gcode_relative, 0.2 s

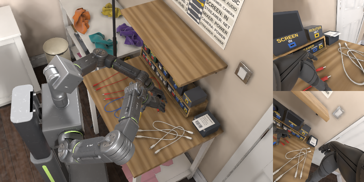R 470 -64 339, 0 0 -100, 100 0 0, 81, tips 13 -10 103, 18 89 104, 3 90 105, -11 90 102, -24 88 86. L 597 145 66, -2 -50 -87, -100 3 0, 61, tips 13 11 103, 13 -89 104, 5 -37 63, -9 -34 56, -18 -33 50. Base. Camera 186 -745 1395, 17 60 -78, 97 -23 4

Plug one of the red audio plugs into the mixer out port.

T2 G91 G1 X-0.3 Y0.4 Z-3.0 A0.0 B0.0 C0.0 S59.9
T2 M100 (index) -0.2 1.1 -0.4
